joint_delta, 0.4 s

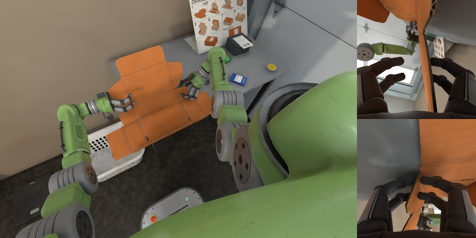R joints 30 32 25 30 84 -131 -152, 572 -317 819, 5 64 -77, -99 12 4, 4, tips 18 -5 131, 18 15 131, -18 9 131, -18 -12 130. L joints -1 29 12 44 121 -109 -134, 599 -66 940, -2 -100 -7, 96 0 -28, 46, tips 19 31 131, 18 -31 130, -18 -31 131, -18 31 131. Torso joints 684. Base. Camera 94 -33 1514, 44 -24 -86, -47 -88 0

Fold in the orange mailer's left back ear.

R500499500501499501498496t500512489i500476484m500476483r500523484 L501502499498500499500499t500500500i500500500m500501500r500500500 B500500500
